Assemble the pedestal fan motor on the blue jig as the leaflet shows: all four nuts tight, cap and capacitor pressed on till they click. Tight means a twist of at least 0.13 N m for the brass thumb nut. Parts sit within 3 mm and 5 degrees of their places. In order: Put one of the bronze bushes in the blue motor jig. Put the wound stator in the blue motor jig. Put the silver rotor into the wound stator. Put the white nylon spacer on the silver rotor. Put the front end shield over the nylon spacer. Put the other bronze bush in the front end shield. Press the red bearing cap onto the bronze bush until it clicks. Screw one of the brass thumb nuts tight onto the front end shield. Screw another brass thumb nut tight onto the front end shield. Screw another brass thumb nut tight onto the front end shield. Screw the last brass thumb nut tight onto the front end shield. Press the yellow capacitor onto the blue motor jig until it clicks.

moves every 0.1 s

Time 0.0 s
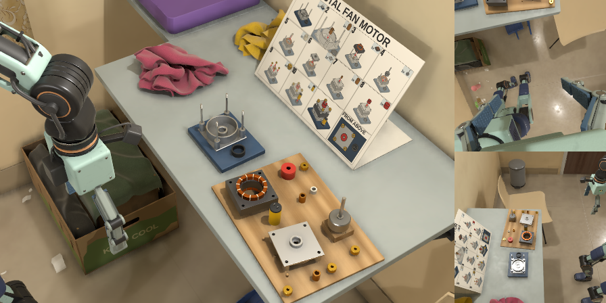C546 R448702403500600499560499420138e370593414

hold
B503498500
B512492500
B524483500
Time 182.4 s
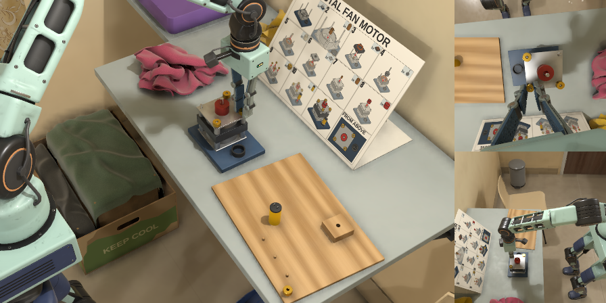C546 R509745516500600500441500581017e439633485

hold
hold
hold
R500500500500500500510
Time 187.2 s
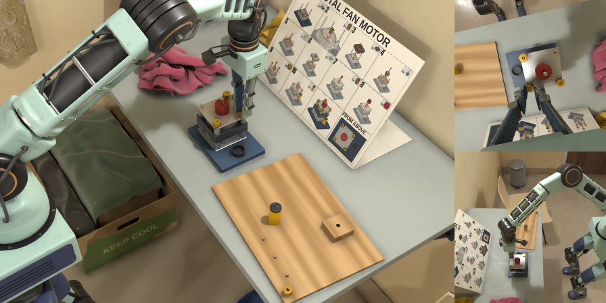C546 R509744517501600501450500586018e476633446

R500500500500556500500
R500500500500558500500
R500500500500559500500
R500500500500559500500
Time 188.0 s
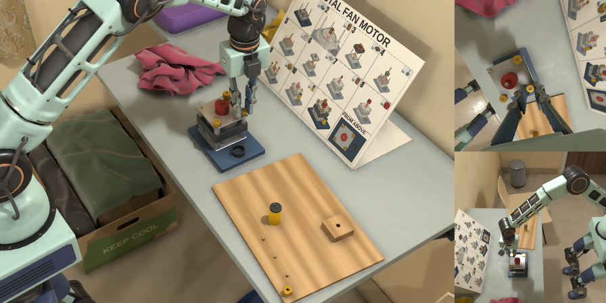C546 R509744517501600500595499532018e465627457

R500500500500559500500
R500500500500559500500
R500500500500559500500
R500500500500558500500
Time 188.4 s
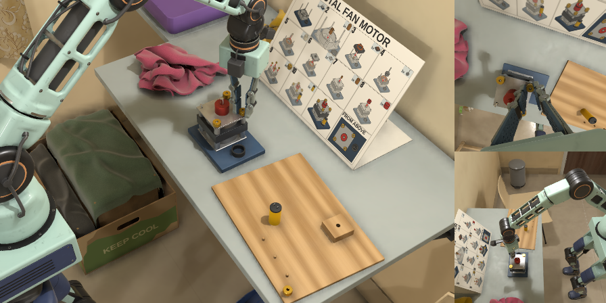C546 R509744517501600500584500446018e460626462

R500500500500558500500
R500500500500559500500
R500500500500558500500
R500500500500558500500
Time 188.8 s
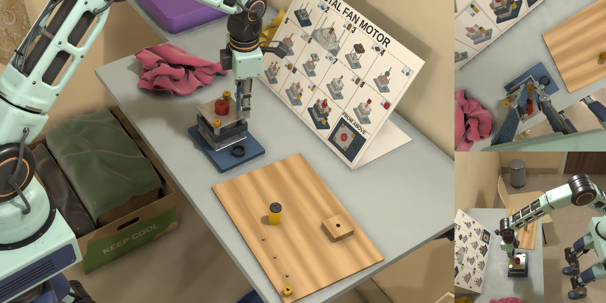C546 R509745517501600500511500401018e454626468

R500500500500559500500
R500500500500559500500
R500500500500559500500
R500500500500559500500
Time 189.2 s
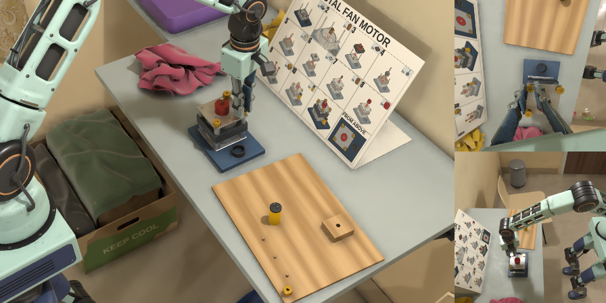C546 R509745517500600500429500430018e449627474

R500500500500558500500
R500500500500558500500
R500500500500558500500
R500500500500559500500
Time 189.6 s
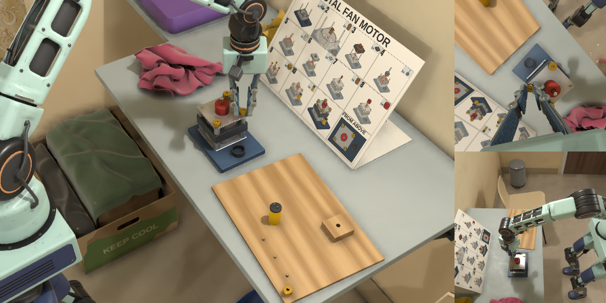C546 R509745517500600500400500510018e444630479

R500500500499560500500
R500500500499559500500
R500500500500556499500
R500500500500543499500
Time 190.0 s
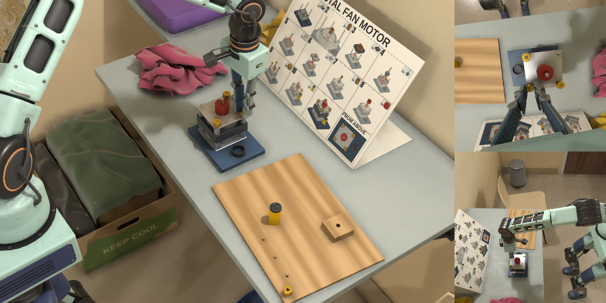C546 R509745516501600500441501581018e439633484

R500500500500521500500
hold
hold
R500500500500500500510
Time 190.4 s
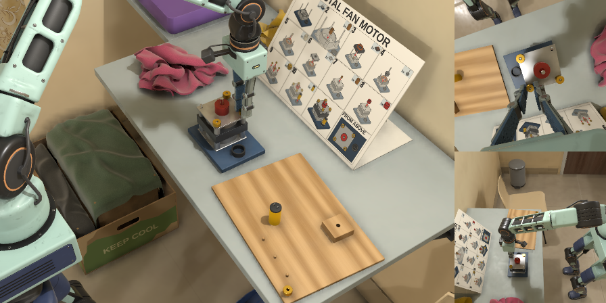C546 R509745516501600500450501587019e438634486

R500500500500500500509
hold
hold
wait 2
R500493500
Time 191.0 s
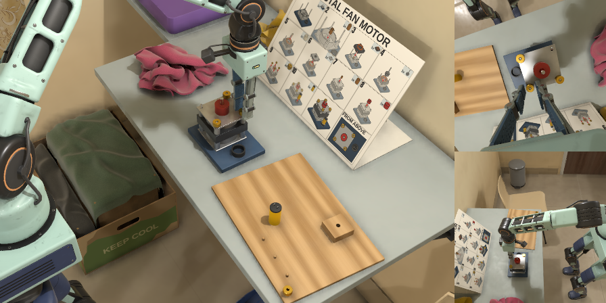C546 R509744516501600500450501587027e438634486

R500486498500498500500
R502485490500493500500
R505489478500487500500
R508497464500473500500
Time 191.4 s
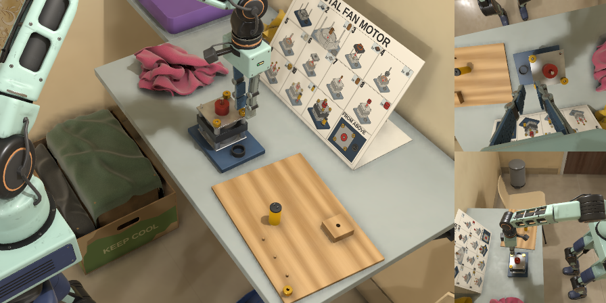C546 R511739510501600500437501578027e438629482

R509504454500459500503
R510508448499450500500
R510508447499446500500
R510508447500445500500
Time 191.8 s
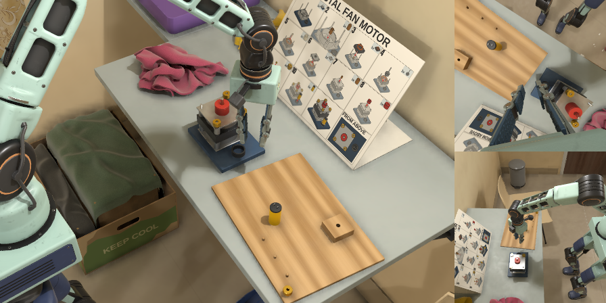C546 R515742488501600500401501513030e446621470

R510508446500444500500
R510508447499444500500
R511508447499444500500
R511508446499444501500
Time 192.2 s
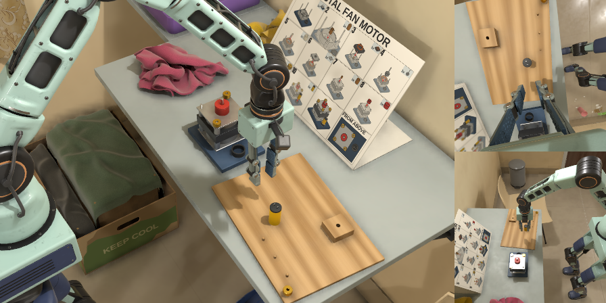C546 R520746464501600500425500434030e456617453

R510508446500445501503
R510508446500444500500
R511508447500444500500
R511509447500444500500
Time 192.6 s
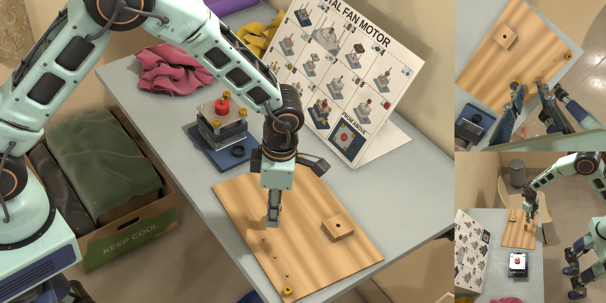C546 R525749441500600500499500400033e464616435

R510509447500446500500
R510508446500449500500
R510508448500455500500
R509509455499470499503
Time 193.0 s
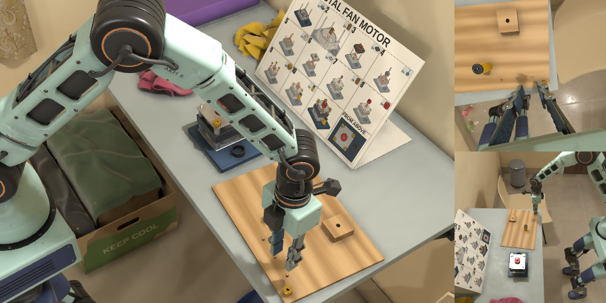C546 R530753418500600500565500424033e470618417

R507511464499485499500
R504513479500494500500
R502514491
R501508498
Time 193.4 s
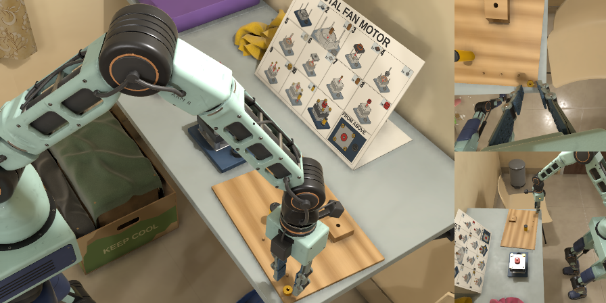C546 R531759411500600500571500430036e473622410

R500503500
hold
hold
hold
R500502500
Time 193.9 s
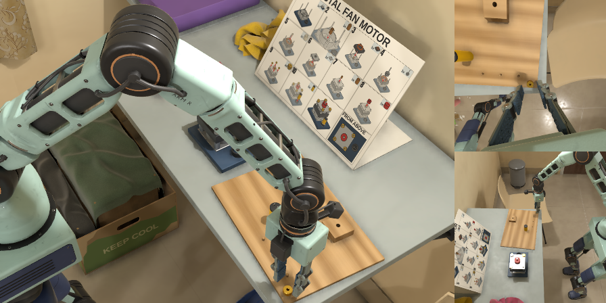C546 R531759411500600500571500430036e473623410

R500506500
R500512500499500500500
R500515500
R500513500
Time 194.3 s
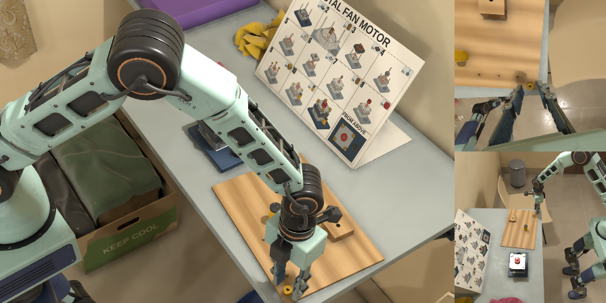C546 R531763411500600499571499430036e476626410

R500508500500500500489
R500504500
R500502501
R500501500
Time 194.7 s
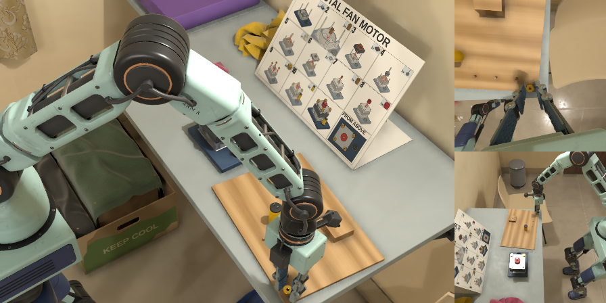C546 R531766411500600499571500430025e477627410

hold
R500500500500500500475
hold
hold
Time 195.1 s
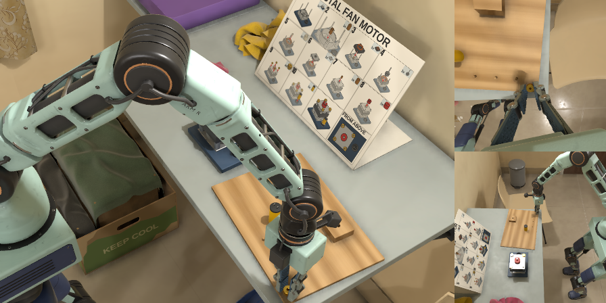C546 R531766411500600499571500430018e477627410

hold
hold
hold
R500493501
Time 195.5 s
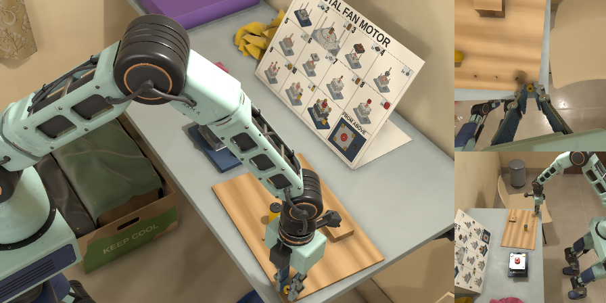C546 R531766411500600499571500430017e477627410

R498486504500498500500
R493483515500492500500
R489483527500484500500
R485485539500470500500
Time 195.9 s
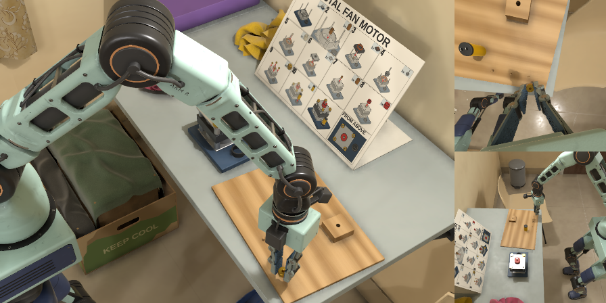C546 R528758419501600499583499444017e473622413

R481487547500457501500
R480488549500450501500
R480487550500447501500
R479488550500446501500
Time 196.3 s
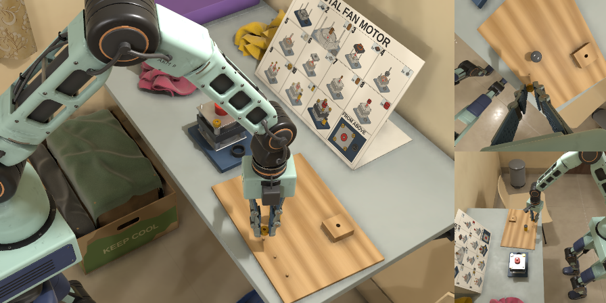C546 R519753441501600499598500518017e467616417

R479487551501445500500
R479488550501445501500
R480487550500446501500
R480488550500446501500
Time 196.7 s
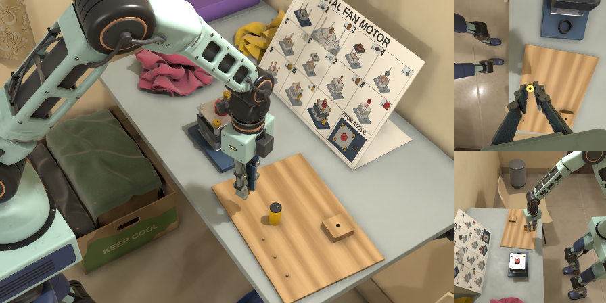C546 R510747463501600499553500585017e465614420

R480488550501446500500
R479488550501446500500
R479488550501446501500
R480488550500446501500
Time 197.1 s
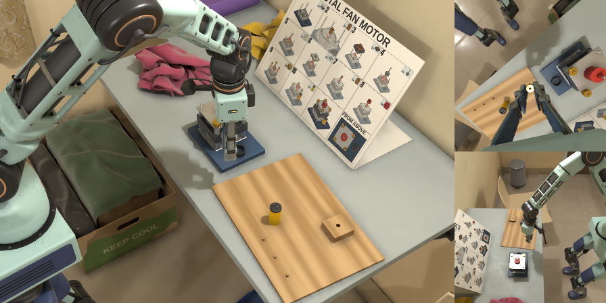C546 R500742484501600500474500597017e466615424

R480488551501445500500
R479487551501445500500
R479487550501447500500
R480488549500456500500
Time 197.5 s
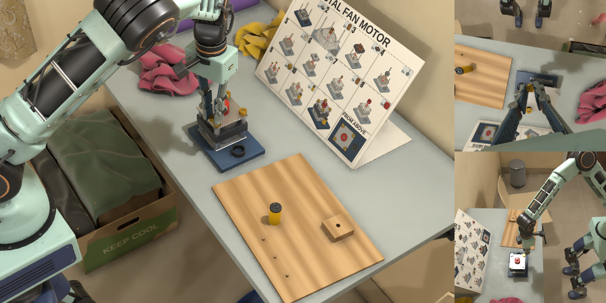C546 R491736506501600501412501548017e470621431

R480490548500465500500e512519523
R483497540501479500500e513521520
R489506529501492500500
R494512516501498501500
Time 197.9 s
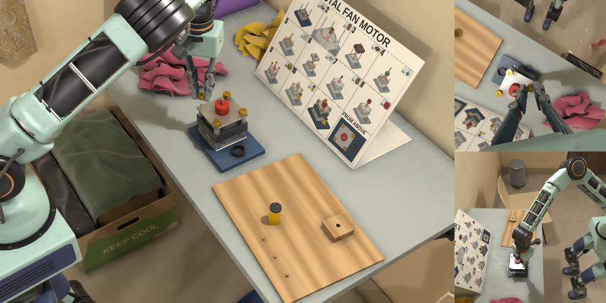C546 R485736522501600501403501523017e475629440

R497514507
R499509501
hold
hold
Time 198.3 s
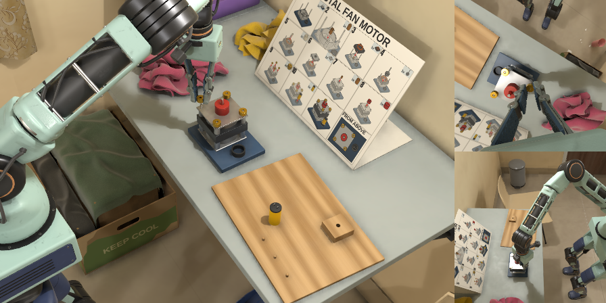C546 R484739523500600501403500523017e476631442

hold
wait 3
R501502500
R501505501
R500508501
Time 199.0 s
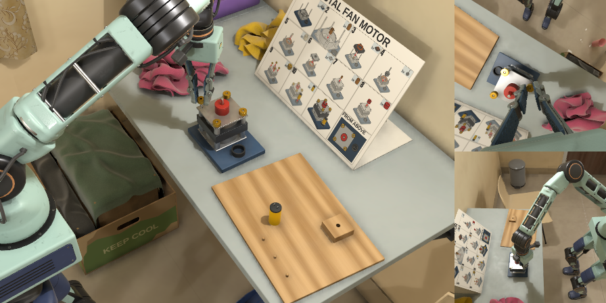C546 R484741523500600501403500523017e476632442

R500509500
R500508500
R500506500
hold
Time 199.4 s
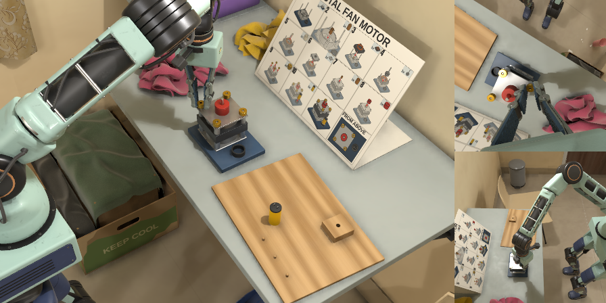C546 R484743523500600502403500523017e477633443

R500501500
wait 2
R500501500500524500500
R501501500500549500500
R500501500500559500500
